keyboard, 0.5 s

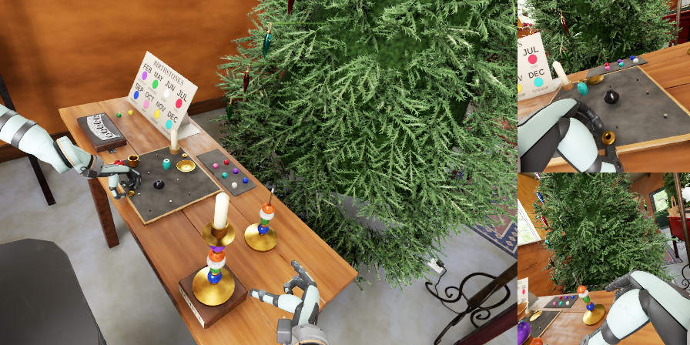R 104 478 282, -59 37 71, 77 0 64, 61, tips 13 -11 103, 13 89 104, 5 36 63. L -276 650 614, 41 88 -24, -51 0 -86, 17, tips 14 -18 90, 14 -60 92, 5 -37 62. Base. Camera 662, 10 64 76, 99 -15 0

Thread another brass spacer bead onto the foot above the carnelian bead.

R> x1 L> d3 f6 s1 x9 thumb 1 -2 0 index 1 6 0
